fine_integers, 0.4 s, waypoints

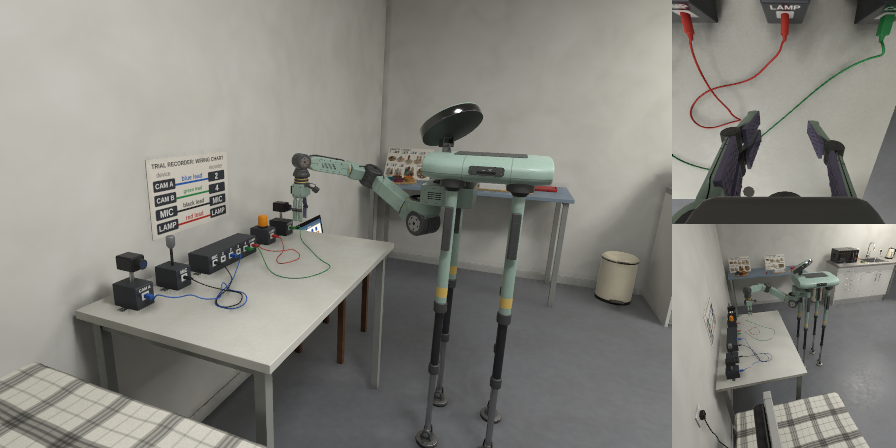R 754 115 155, 0 0 -100, 1 -100 0, 60. Base. Camera -107 1749 598, 38 -89 -25, -92 -39 2
75373,11537,15453,-31384,-97,-25,6008,0,0,0

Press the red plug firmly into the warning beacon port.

done
